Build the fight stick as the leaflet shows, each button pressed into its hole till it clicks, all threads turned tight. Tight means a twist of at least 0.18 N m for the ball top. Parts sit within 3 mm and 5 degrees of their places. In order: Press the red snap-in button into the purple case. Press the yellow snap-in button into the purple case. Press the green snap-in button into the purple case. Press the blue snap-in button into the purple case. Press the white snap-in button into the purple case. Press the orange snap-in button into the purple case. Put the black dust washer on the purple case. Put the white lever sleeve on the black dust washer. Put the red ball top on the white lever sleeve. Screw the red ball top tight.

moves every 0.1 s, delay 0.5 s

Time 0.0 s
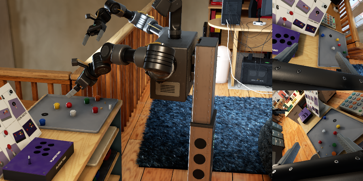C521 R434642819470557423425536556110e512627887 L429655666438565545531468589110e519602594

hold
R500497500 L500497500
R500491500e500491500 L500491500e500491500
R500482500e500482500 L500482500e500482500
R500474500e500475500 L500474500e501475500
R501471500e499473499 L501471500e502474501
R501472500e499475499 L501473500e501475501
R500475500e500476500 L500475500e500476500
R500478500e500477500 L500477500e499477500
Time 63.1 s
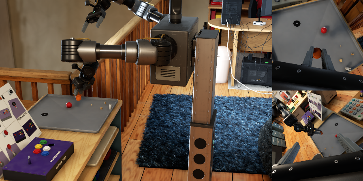C521 R433623819470557423425536556110e512608887 L419698754460582542572500570023e430615670

L489499437500486500500e523497453
L490500437499486500500
L491500437499486500500
L492501436500487500500
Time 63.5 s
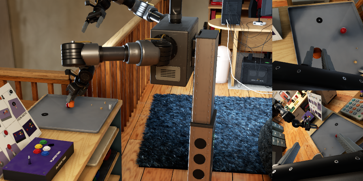C521 R434623819470557423425536556110e512608887 L413698731453582533558500582023e434614651

L493501436500487500500
L494500436500486500500
L494500437500486500500e534502465
L494501437500486500500
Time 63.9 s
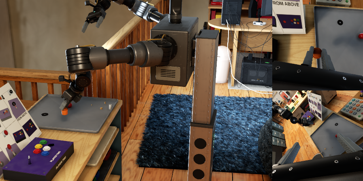C521 R434623819470557423425536556110e512608887 L408698706447582524542500591023e443614632

L494503438500486500500
L495508442499487500500
L496514452499490500500
L497518470500494500500
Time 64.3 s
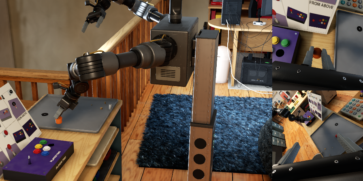C521 R433623818470557423425536556110e512608887 L405698681444582514525500597023e456616615

L498517487
L500511498
L500504501
hold
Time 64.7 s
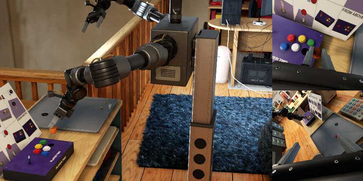C521 R434623819470557423425536556110e512608887 L402699658443582504507500600023e470618603

hold
hold
L500504500
L500508500
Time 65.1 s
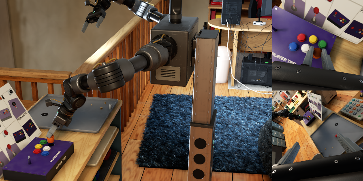C521 R433623819470557423425536556110e512608887 L401705650443582501501500600023e473621601

L501511500
L500510500
L501511499
L500512499
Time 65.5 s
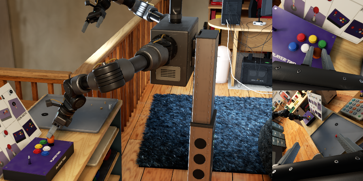C521 R434623819470557423425536556110e512608887 L401705650442582501501500600023e473621601

L500514500
L500515500e495503504
L500514500e495502503
L501512500
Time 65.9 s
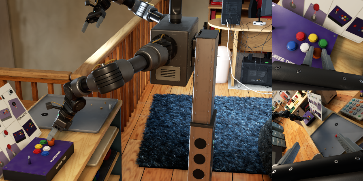C521 R433623819470557423425536556110e512607887 L402709650443582501501500600023e472622602

hold
hold
L501508500
L501505500
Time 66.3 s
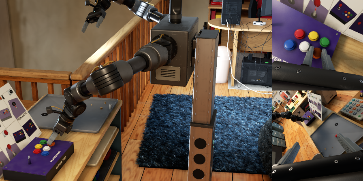C521 R434623819470557423425536556110e512607887 L401714650443582501501500600023e471623603

L501501500
L501498500
L501497500
hold
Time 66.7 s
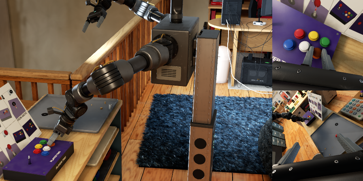C521 R434623819469557423425535556110e512607887 L401714650441580501501500600023e471623603

hold
L500497500500500500510
L500497500500500500507
hold
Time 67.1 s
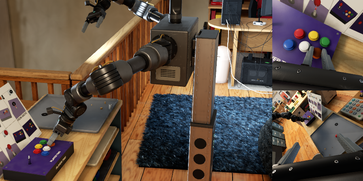C521 R433623819470557423425536556110e512608887 L401714650442582501501500600023e471623603

hold
L501499500
L501494501
L500487503
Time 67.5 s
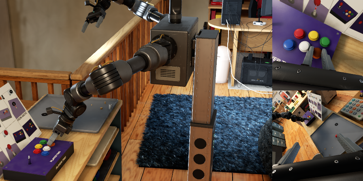C521 R433623819470557423425536556110e512607887 L401714650443582501501500600023e470623603

L496478514
L492473529
L487477545500504501500
L484486555500508501524e463488532
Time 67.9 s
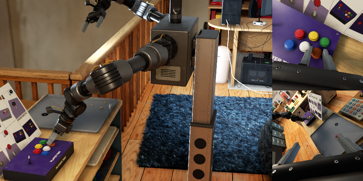C521 R434623819470557423425536556110e512607887 L401713650443582501501500600030e471623603

L483494560500510501500
L482498561500509501500
L483501562500508501500
L484502561500507501500
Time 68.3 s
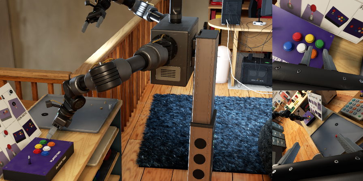C521 R434623818470557423425536556110e512607887 L400706655442582501501500600030e468620604

L484502561501507501500
L484503561501508501500e471502546
L483503561501508501500e473502548
L483503560500508502500e476503549
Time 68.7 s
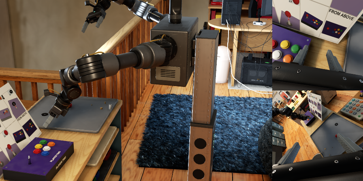C521 R433623819470557423425536556110e512608887 L394702677442581508513500599054e453617618

L483503561500507502500e479505551
L483502562500507501500
L484502561501507501500
L484503561501508501500
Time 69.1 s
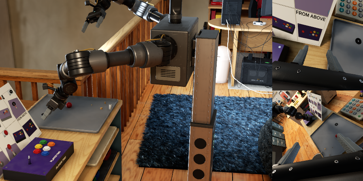C521 R434623819470557423425536556110e512607887 L388704701442580514522499598054e441618636

L484503560500508502500
L483504560500508502500
L485508556500507501500
L487511548501506501500e501513546
